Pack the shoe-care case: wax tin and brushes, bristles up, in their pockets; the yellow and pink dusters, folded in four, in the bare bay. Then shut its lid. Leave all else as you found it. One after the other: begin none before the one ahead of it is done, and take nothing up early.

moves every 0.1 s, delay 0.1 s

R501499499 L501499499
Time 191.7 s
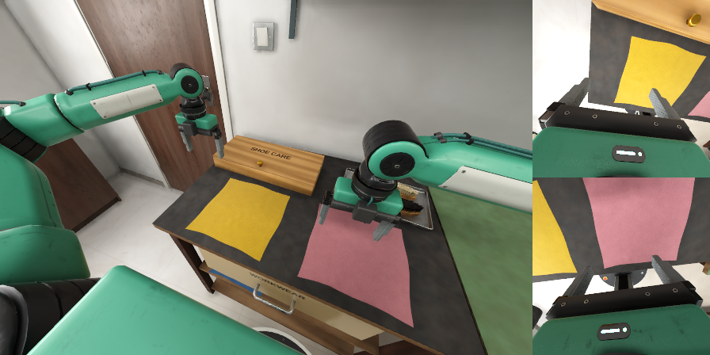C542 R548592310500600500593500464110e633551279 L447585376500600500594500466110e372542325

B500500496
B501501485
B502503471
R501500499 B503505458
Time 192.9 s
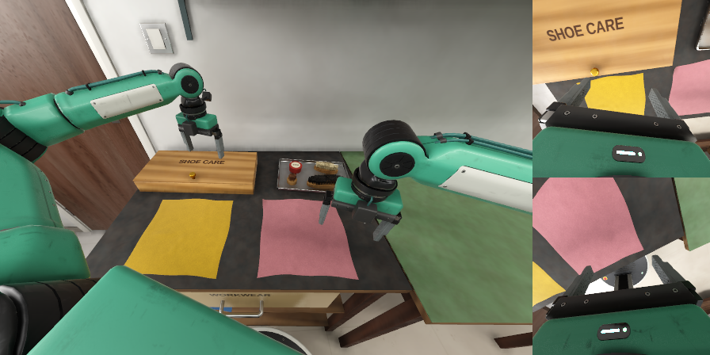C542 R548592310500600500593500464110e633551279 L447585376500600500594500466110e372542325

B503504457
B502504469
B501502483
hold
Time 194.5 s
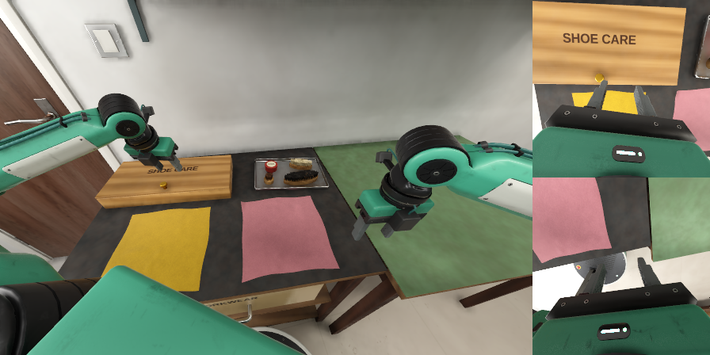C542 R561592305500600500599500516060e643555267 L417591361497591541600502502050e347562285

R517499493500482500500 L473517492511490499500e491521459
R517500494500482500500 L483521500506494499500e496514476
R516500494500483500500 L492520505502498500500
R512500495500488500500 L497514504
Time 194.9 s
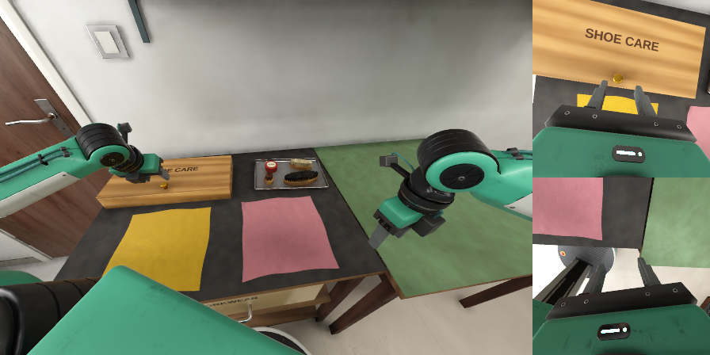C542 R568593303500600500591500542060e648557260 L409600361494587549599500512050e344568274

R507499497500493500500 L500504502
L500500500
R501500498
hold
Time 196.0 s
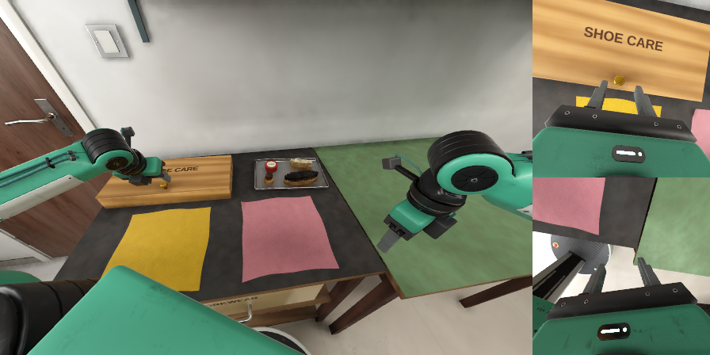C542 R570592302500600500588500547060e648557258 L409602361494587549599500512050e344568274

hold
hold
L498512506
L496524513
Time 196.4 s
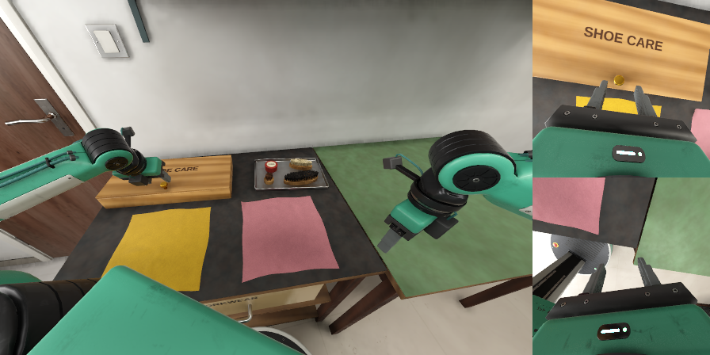C542 R570592302500600500588500547060e648557258 L409603362494587550599500512050e344568274

L496525513500499500500
L498517509500499500464
L499508504501500500500
L500503501
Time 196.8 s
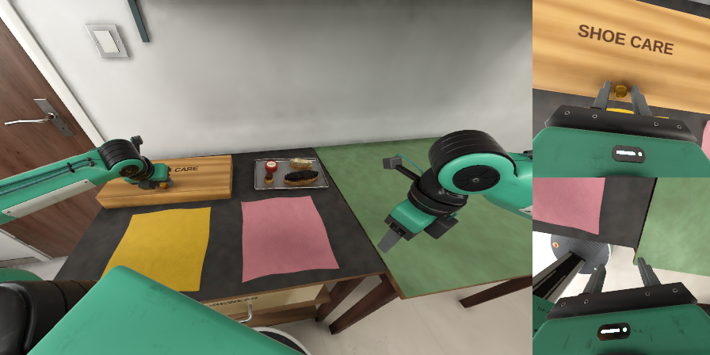C542 R570592301500600500588500547060e648557258 L407612367494587549599500513023e344566276

hold
hold
hold
L501497497499500500500
L501492495
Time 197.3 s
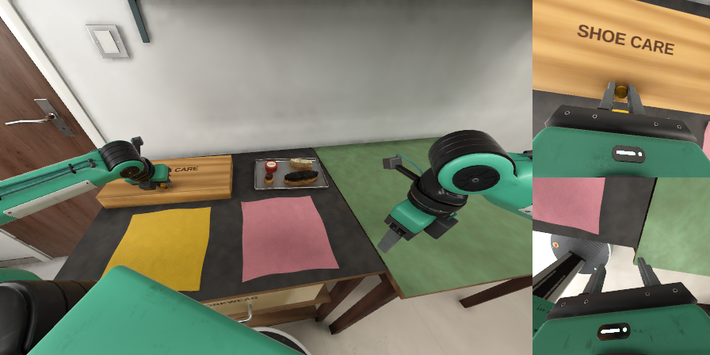C542 R570592302500600500588500547060e648557258 L407612367494587549599500513023e344566276

L501482496498500500500
L501472498497500499500
L501464504496500499500
L500459509496500500500
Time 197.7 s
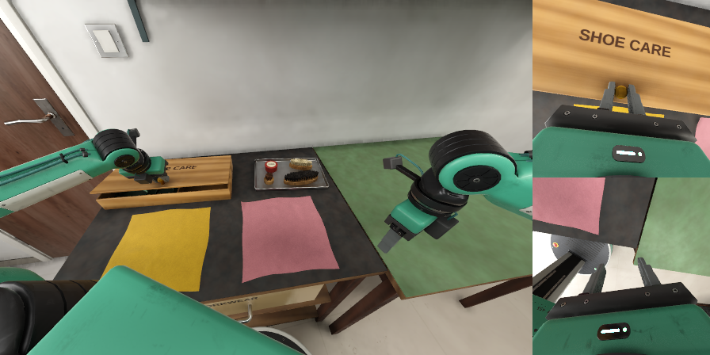C542 R570592301500600500588500547060e649557258 L407602367494589545599500513023e345565278

L499458515496500500500
L499460520495500499500
L498464524496500499500
L498466527496500500500
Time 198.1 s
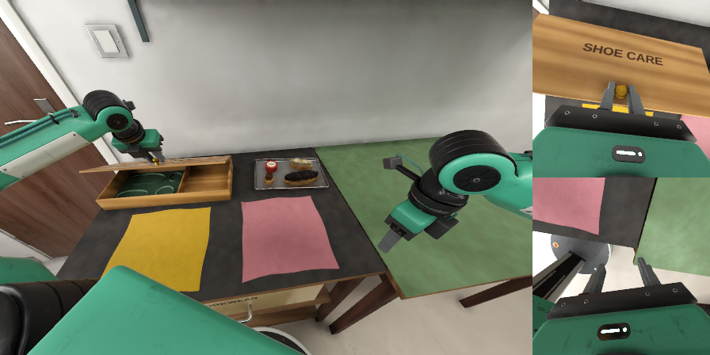C542 R570592301500600500588500547060e649557258 L406587376495592538599500513023e348560290

L498469530496500500500
L497472532496500500500
L497476534496500499500
L497479536496500499500e518479529
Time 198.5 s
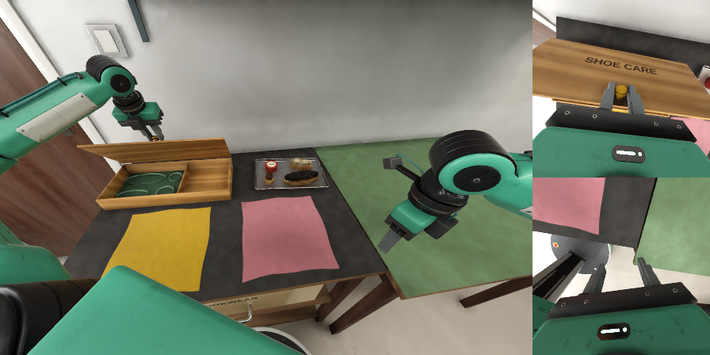C542 R570592301500600500588500547060e648557257 L404576390496595531599500512023e354553303

L496483538496500500500
L496486539497500500500
L496491540496500500500
L496494539496500500500
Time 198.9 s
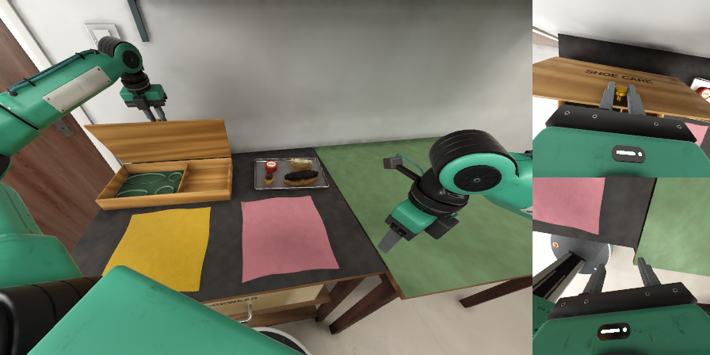C542 R570592301500600500588500547060e649557257 L402571408497597523599500512023e364544316

L497498533498499500500
L497500526499499500500
L498500516499500500500
L499500509500500500519
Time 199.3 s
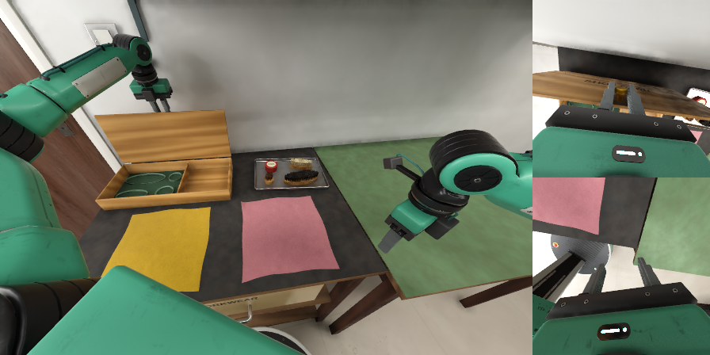C542 R570592301500600500588500547060e648557257 L401572420498598519599500512023e372542325

L500499504
L500499500500500500500
hold
hold
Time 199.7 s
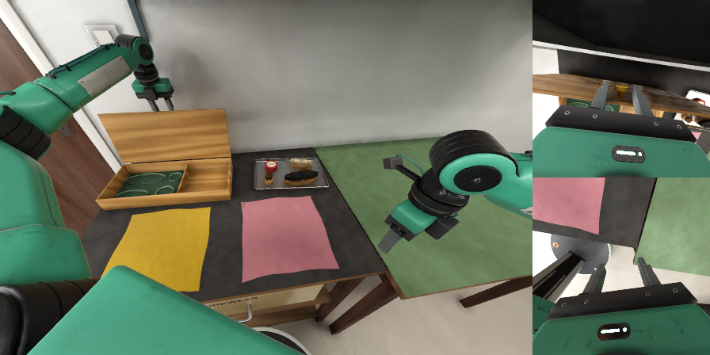C542 R570592301500600500588500547060e648557257 L400572421498598519599500512042e373541326

hold
L500477499506500501500
L501458496512500502500e493490490
L507466476511500501500
L514487460507500501536
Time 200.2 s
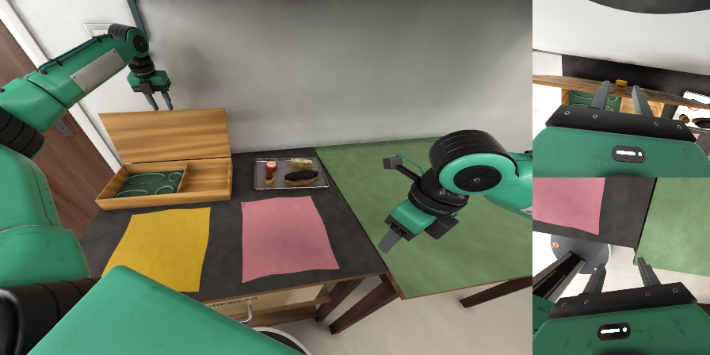C542 R570592301500600500588500547060e648557257 L401562420496595529599500512042e369540321

L527507467501502501500
L542517481497504500500
L551522493495505500500
L551523499494505500500e520492520
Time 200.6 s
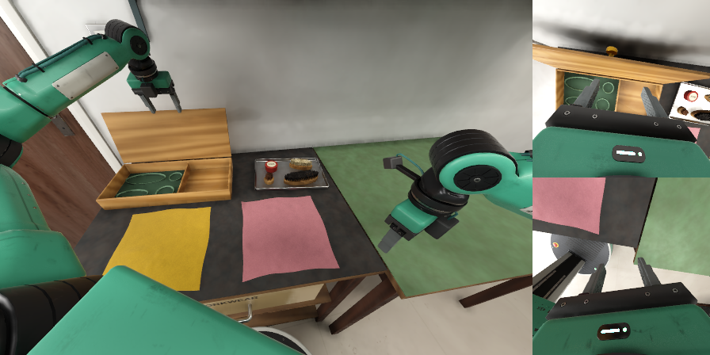C542 R570592301500600500588500547060e649557258 L415565409496595531600501509078e368542321

L551523500494505500500
L550521500495505500500
L550522500495505500500
L551523500495505500500
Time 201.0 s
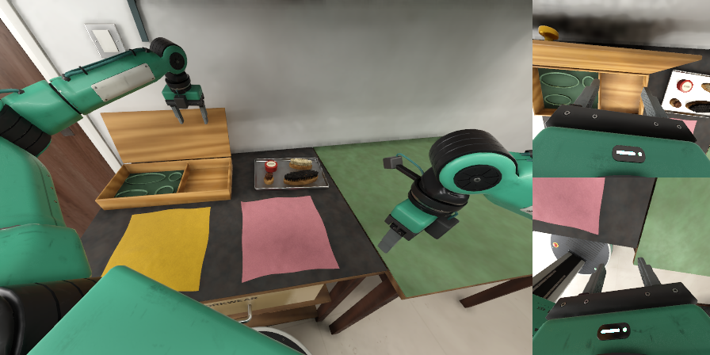C542 R570592301500600500588500547060e648557258 L436575409498597523600502501078e378539331

L551523501495505500500e532498524
L549522501495505500500e534498523
L549521500495505500500
L550522500496505500500
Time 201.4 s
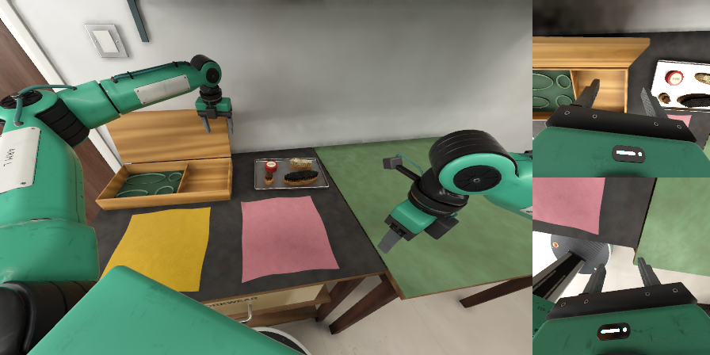C542 R570592301500600500588500547060e648557258 L458586410499599515600502493078e393539341

L550522501496505500500
L549521501495505500500e543507520
L549521500495505500500e545506518
L549522500496505500500e547510517
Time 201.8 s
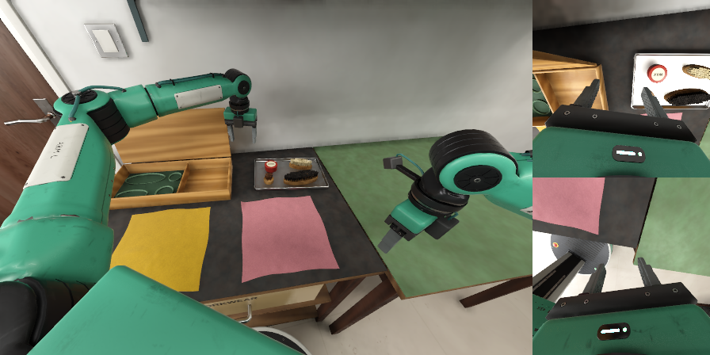C542 R570592301500600500588500547060e648557257 L480596411500600507599502486078e411542349

L548525501495505500500e548513514
L544526500495505499500e547513512
L531523500498504500500e533514507
L517519500e519514504
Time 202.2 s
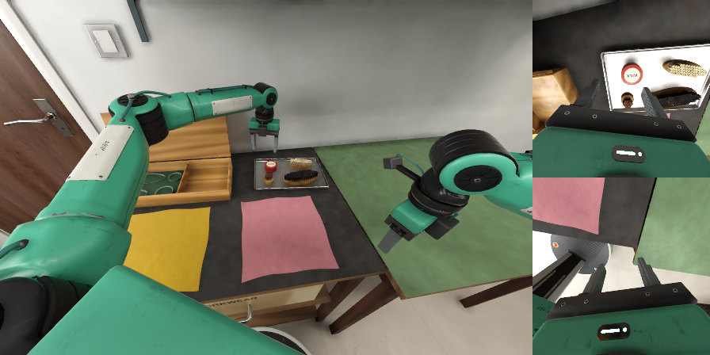C542 R570592301500600500588500547060e648557257 L500607412500600500598500478078e429547354

L506511499500500499500e509508502
L500505499
L499500500
hold
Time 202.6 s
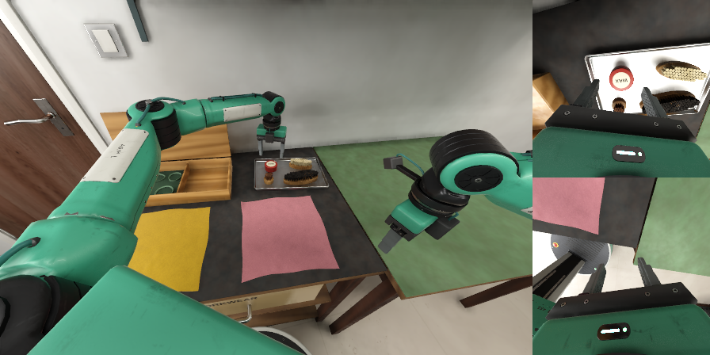C542 R570592301500600500588500547060e648557257 L503612412500600500597500478078e430549355

hold
L499499499
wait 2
L499499499
hold
L499499499
hold
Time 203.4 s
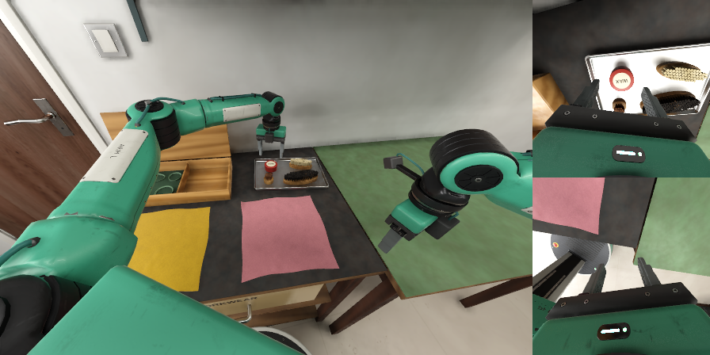C542 R570592301500600500588500547060e648557257 L502612412500600500597500478078e430549355

hold
L500516497
L500531495
L499531495
L500519497
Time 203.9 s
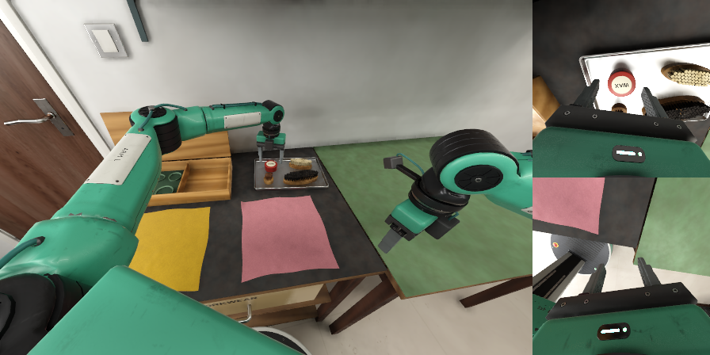C542 R570592301500600500588500547060e648557257 L502622411500600500597500478078e430554355

L500510497
hold
L500500499
L500499499500500500467
L500499499
hold
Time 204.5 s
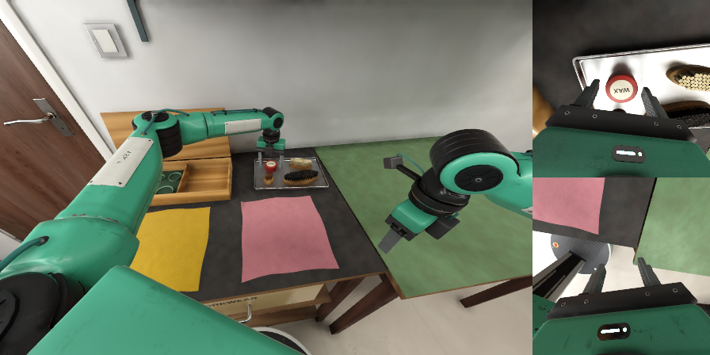C542 R570592301500600500588500547060e648557257 L503625410500600500597500478078e430556355

L499500499
hold
hold
hold
hold
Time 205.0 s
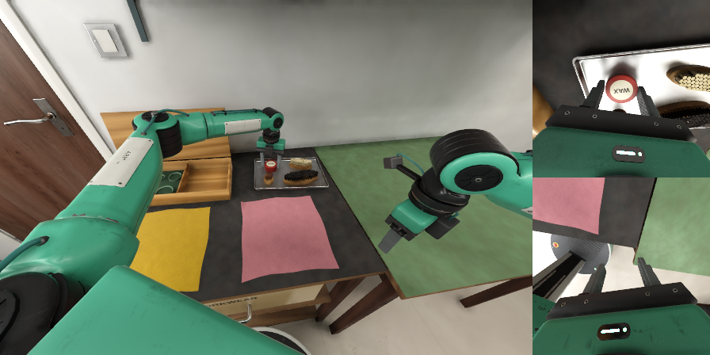C542 R570592301500600500588500547060e648557257 L502625410500600500597500478057e430556355

hold
hold
L500476499e503487500
L497454498e499477499
L486449495e488477497
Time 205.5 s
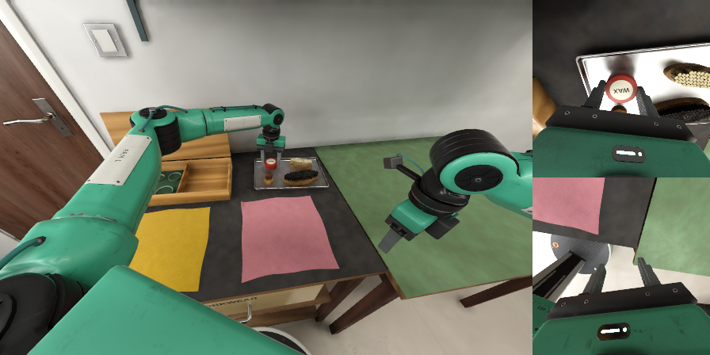C542 R570592301500600500588500547060e648557257 L502616410500600500597500478056e429550354

L473460491e475482494
L460475489
L452489486
L449497484
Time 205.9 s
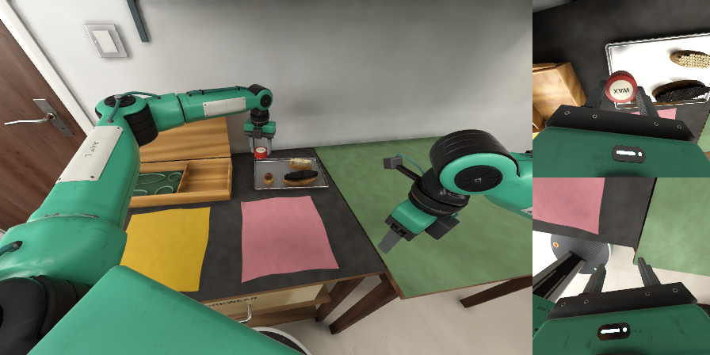C542 R570592301500600500588500547060e648557257 L487604406500600500597500478056e412545350

L449499482
L450499481500499501500e457501481
L450499480500498501500e459500479
L451499480499498500500e459503476
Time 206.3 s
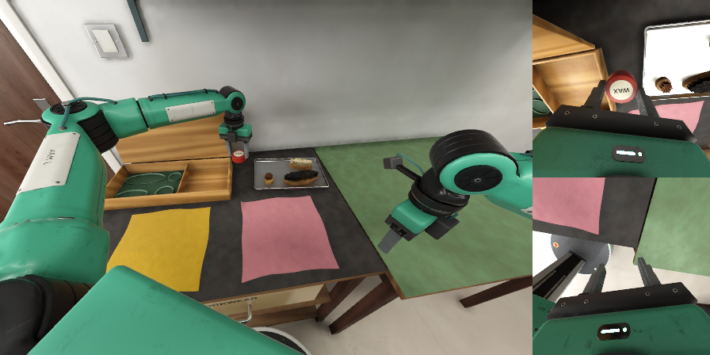C542 R570592301500600500588500547060e648557257 L465604398500600501598500479056e392546341

L451499479499498500500e459505473
L450499479e462505472
L451499480500499500500
L451499480500498500500
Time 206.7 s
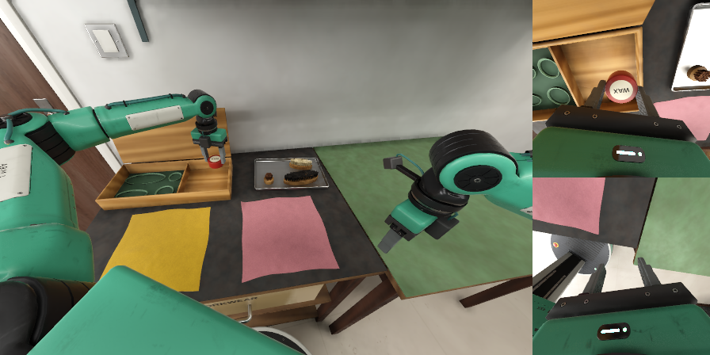C542 R570592301500600500588500547060e648557257 L443604389500600500598500481056e374548328

L451499480
L452498480500499501500
L451498479500498501500
L451499479
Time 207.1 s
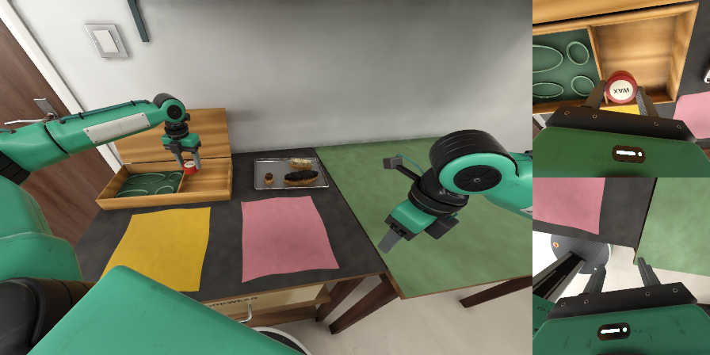C542 R570592301500600500588500547060e648557258 L422604380500600500599500484056e359553312

L452500480500499500500
L455508481500498500500
L459518483
L474522489
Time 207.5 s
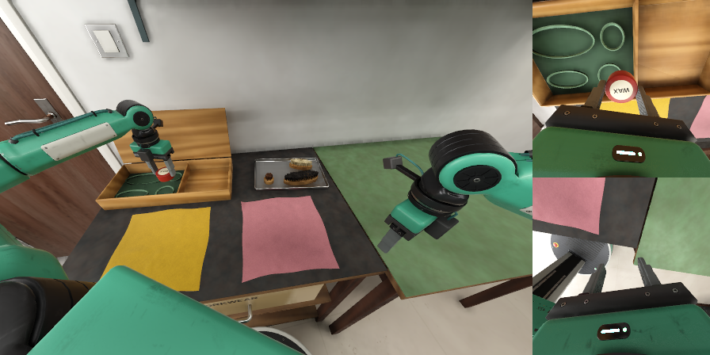C542 R570592301500600500588500547060e648557258 L402609373500600500599500486056e350558296

L489520495
R501500499 L498513498
L501505499
L501500499
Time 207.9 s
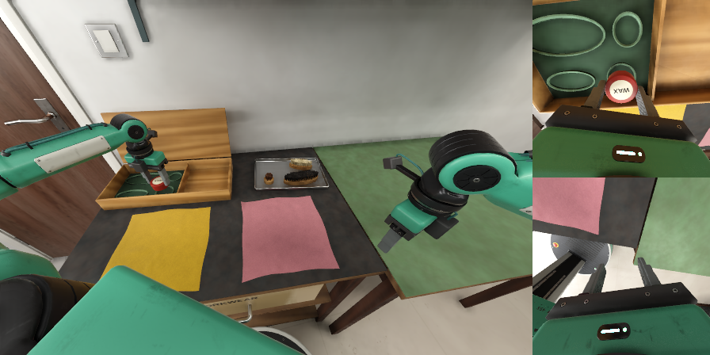C542 R570592301500600500588500547060e648557258 L399615371500600500599500486056e349559293

hold
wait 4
L502498499
hold
hold
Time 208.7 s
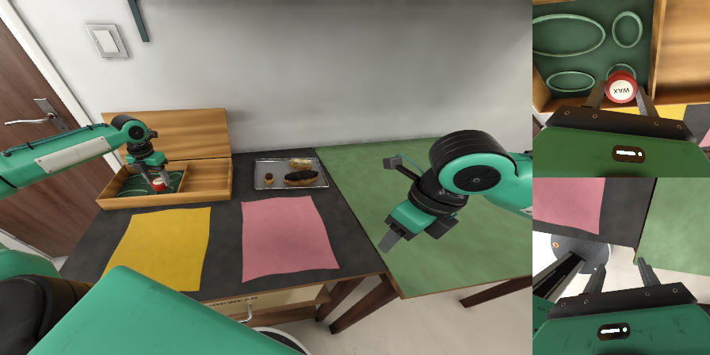C542 R570592301500600500588500547060e648557258 L399615372500600500599500486056e350559294

hold
L501508497
L501516495
L501517496
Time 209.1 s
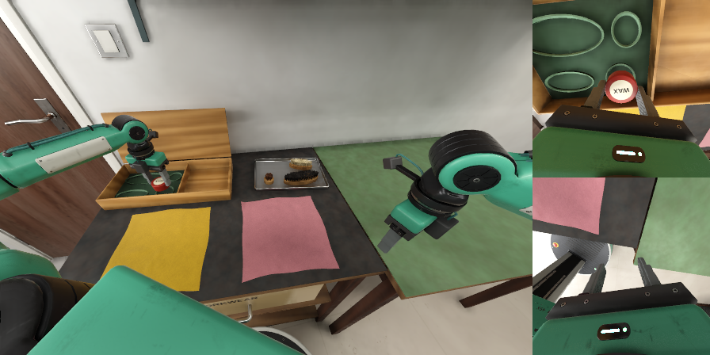C542 R570592301500600500588500547060e648557258 L399618371500600500599500486056e349559293

L501513498
L501508499
L500504499500500500510
hold
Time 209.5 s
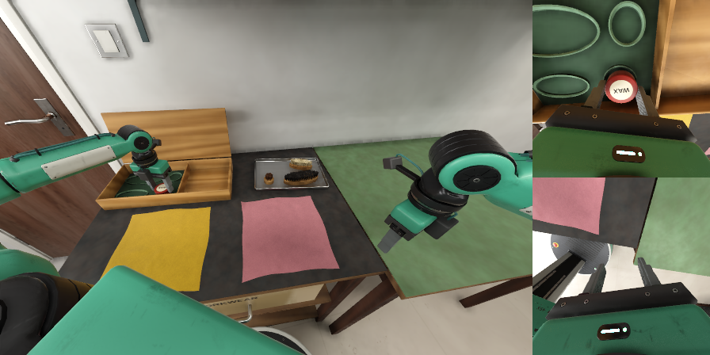C542 R570592301500600500588500547060e648557258 L400623371500600500599500486056e349559293

hold
hold
hold
hold
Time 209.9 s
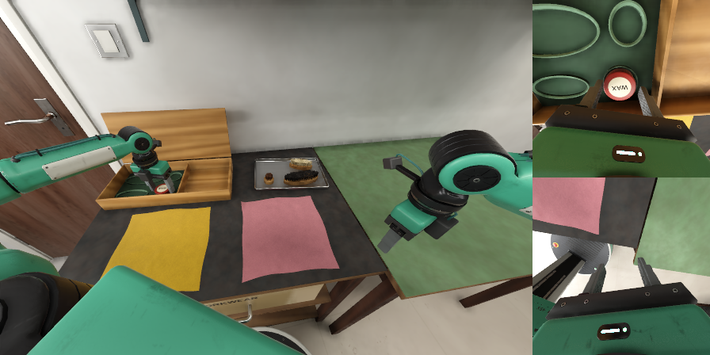C542 R570592301500600500588500547060e648557258 L399624370500600500599500486066e349559293

L501476499
L503454500500500500497
L512452501
L524461503
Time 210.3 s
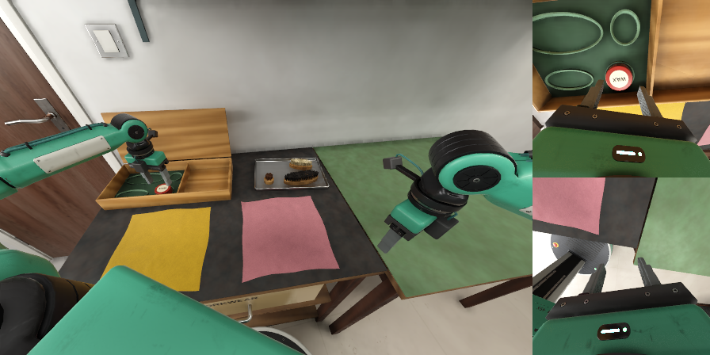C542 R570592301500600500588500547060e649557258 L402609371500600500599500486063e350559295

L538479506500501500500
L549493508
L553500509500501500500e523486538
L554501509500502500500e526485540
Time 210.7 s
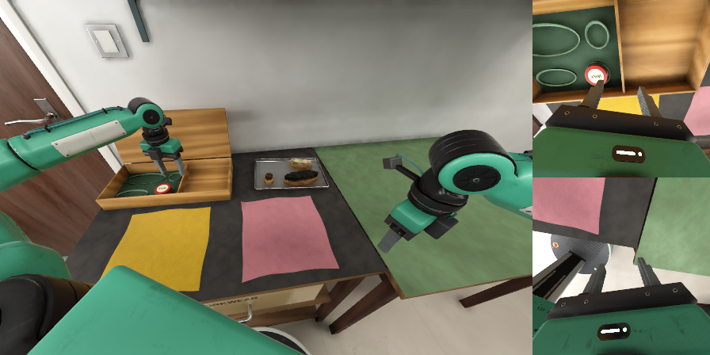C542 R570593301500600500588500547060e648557258 L421605375500600500599500485063e357555308

L553501508e528486538
L553502508500501500500
L553500509500501500500
L554501509500502500500
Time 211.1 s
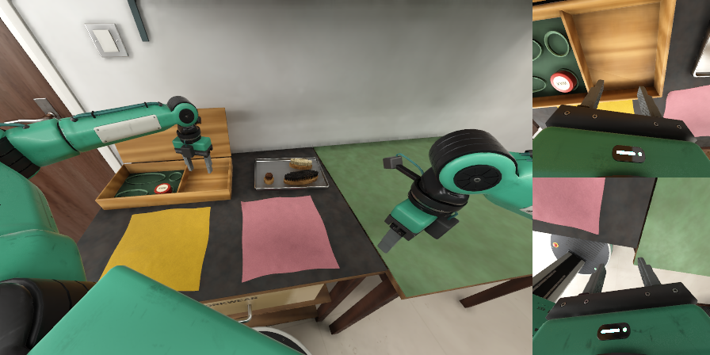C542 R570592301500600500588500547060e648557258 L444605379499600500598500483063e370549325

L552501508
L552502508500501499500e540493532
L553501509501501499500e542493530
L553501509501502500500e544494528
